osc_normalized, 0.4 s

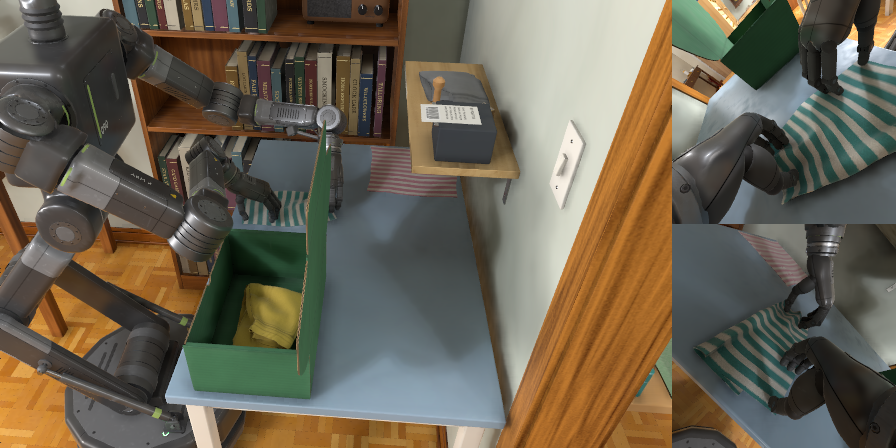R 336 119 776, 2 0 -100, 99 17 2, 50, tips 14 15 125, 21 79 125, 4 79 125, -12 80 122, -28 82 109. L 500 166 776, 1 -1 -100, 9 100 -1, 41, tips 15 -18 124, 21 -74 125, 4 -74 125, -13 -68 122, -28 -71 110. Base. Camera 526 -984 1623, 1 78 -62, 100 0 1

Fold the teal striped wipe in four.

[0.001, -0.006, -0.002, 0.000, 0.000, 0.000, 0.17, 0.005, 0.052, -0.008, 0.000, -0.026, 0.000, 0.000, -0.017, -0.006, 0.000, -0.040, 0.000, 0.000, -0.035, 0.000, 0.000, 0.000, 0.000, 0.000, 0.000, 0.000, 0.17, 0.000, 0.000, 0.000, 0.000, 0.000, 0.000, 0.000, 0.000, 0.000, 0.000, 0.000, 0.000, 0.000, 0.000, 0.000, 0.000, 0.000, 0.000]
